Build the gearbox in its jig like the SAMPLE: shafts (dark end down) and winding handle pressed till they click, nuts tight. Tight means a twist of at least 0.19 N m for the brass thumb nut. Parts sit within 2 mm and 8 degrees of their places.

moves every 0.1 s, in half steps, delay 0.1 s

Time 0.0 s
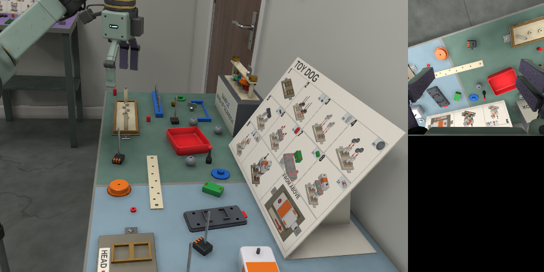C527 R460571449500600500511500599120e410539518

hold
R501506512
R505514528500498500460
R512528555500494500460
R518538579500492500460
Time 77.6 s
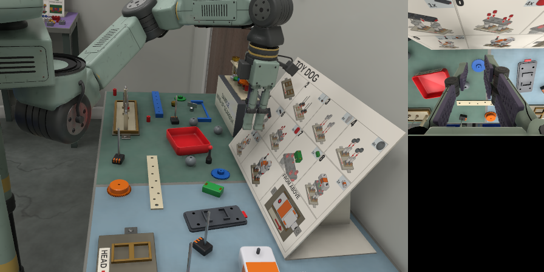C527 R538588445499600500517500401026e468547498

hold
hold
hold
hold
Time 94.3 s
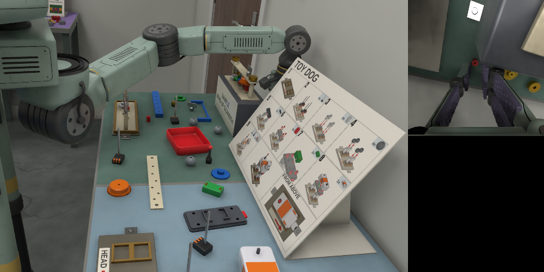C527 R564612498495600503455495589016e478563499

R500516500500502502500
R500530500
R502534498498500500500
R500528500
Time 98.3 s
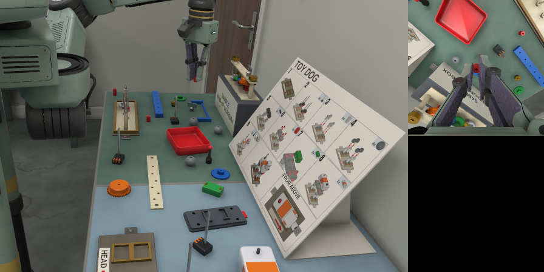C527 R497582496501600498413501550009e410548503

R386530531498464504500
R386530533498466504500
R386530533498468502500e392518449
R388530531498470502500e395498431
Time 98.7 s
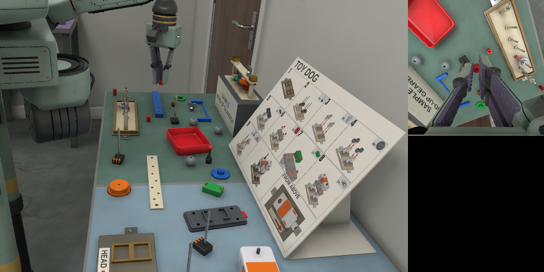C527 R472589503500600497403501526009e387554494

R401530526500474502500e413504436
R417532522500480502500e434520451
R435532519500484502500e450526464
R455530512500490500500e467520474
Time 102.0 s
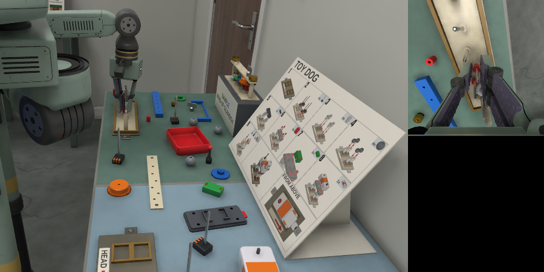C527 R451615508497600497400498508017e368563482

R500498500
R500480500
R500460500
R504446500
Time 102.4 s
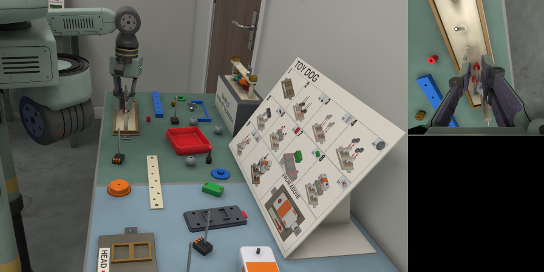C527 R451610508497600497400498508017e368561481

R512442499500498500505
R540442494500496498500e533458516
R572448491498496496500e553454530
R597448486498494496500
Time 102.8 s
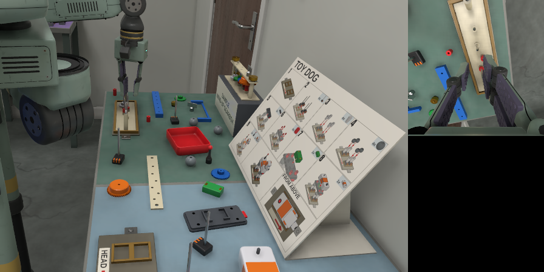C527 R460598507499600497400499506022e375553485

R609446481498494494500e586474556
R613448477498494494500e593488558
R615450477496492494500e603496559
R615452477496492494500e606496549
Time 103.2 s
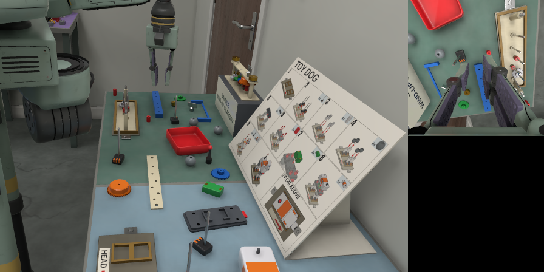C527 R485586503503600495400503501022e396548497

R615452475496492494500e608492539
R615454473496492494500e613498533
R617454473496492492500e611490521
R619458475498492492500
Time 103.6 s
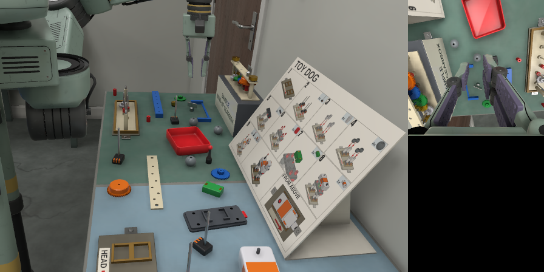C527 R507577498506600492400506496022e414547503

R619458477498492492500
R621462481496492492500
R621470489496492492500
R624484502498492492500
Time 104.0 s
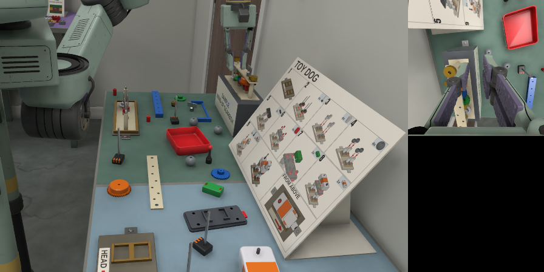C527 R536567493512599489401511489022e445541502

R621498515500492492500
R606522541502492494500
R583546560504494496500
R553568570508496500500
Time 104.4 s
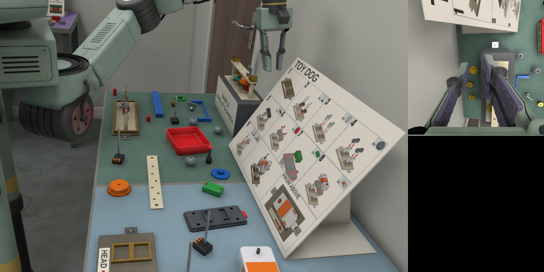C527 R559571500515598490402513484022e466544497

R529584571510498504500
R509590564510498510500
R500586554509498514500
R494574540509498516500
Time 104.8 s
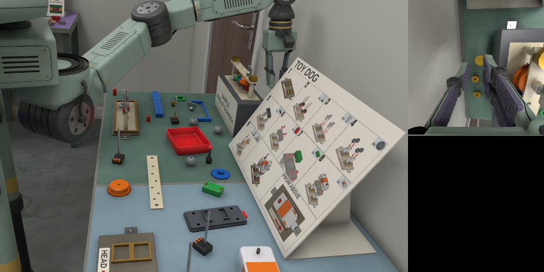C527 R563589513507600496402506483022e473552498

R491562530507498518500
R491544520503500516500e521506489
R493526512502500510500
R496510504502500504500
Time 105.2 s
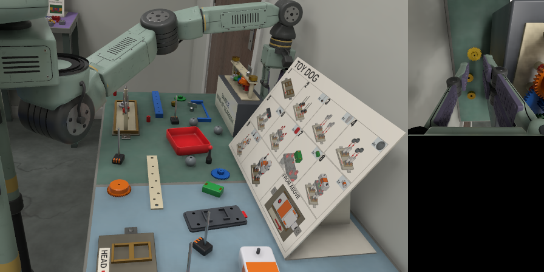C527 R561599517496600499402496482022e477554496

R498504502
hold
hold
R502520500
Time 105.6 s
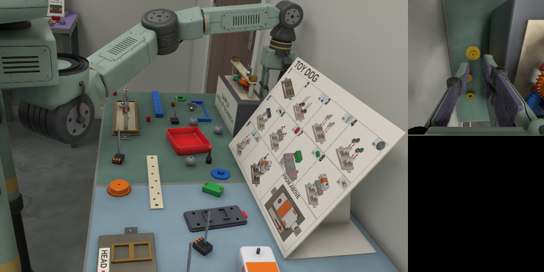C527 R561599517496600499402496482022e477554496

R502542500
R504554502
R504554500
R502554500
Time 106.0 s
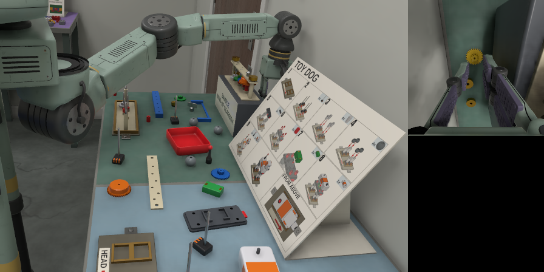C527 R562610518496600499402496482022e477559498

R502548500
R500536500
R500526500
R500514500
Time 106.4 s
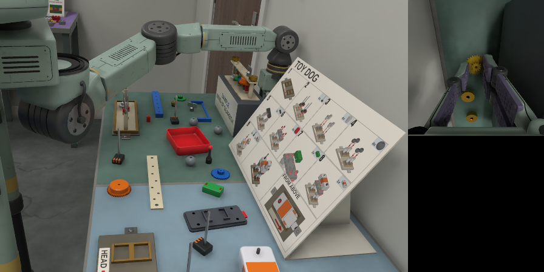C527 R562618518496600499402496482022e476563500

R500504500500500500478
hold
hold
hold
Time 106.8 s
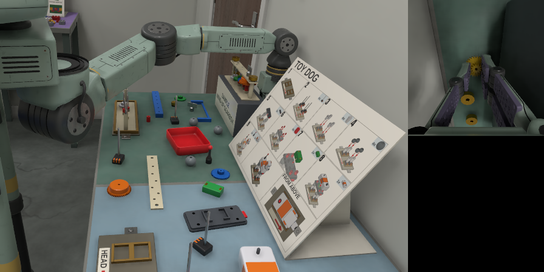C527 R562619518496600499402496482012e476563500

hold
hold
hold
hold
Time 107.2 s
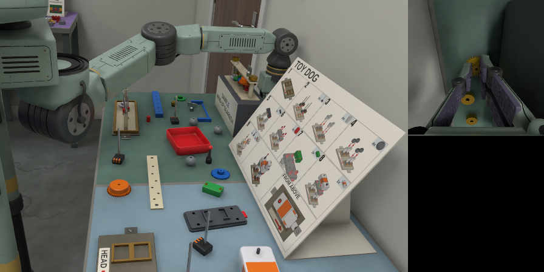C527 R562619518496600499402496482012e476563500

R500498500
R500482500
R500466500
R500460498
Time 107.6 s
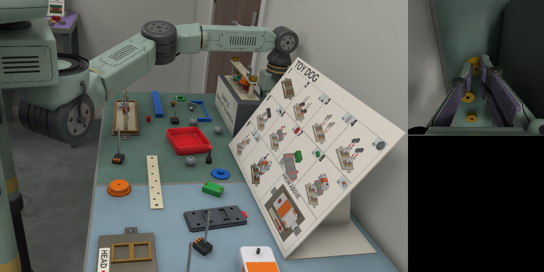C527 R562615518496600499402496482011e476561499

R500462498
R500464498
R500466498500498502500
R500464496
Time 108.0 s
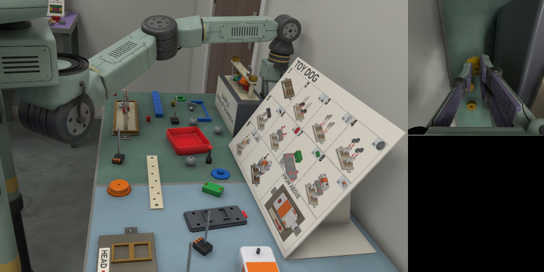C527 R562607517495600499402495482011e477558498

R498462494
R496460494500498500500
R498458494500496500500
R498456492
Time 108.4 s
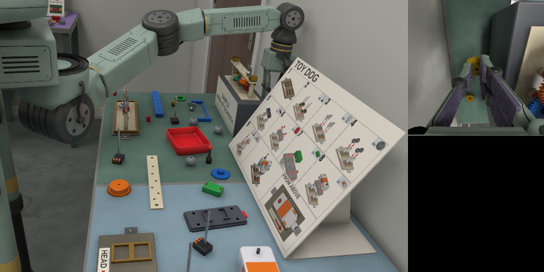C527 R561598516495600499402495480011e478554496

R497456488500496500500
R497456486500494500500
R497456484500494500500
R493452480500494500500
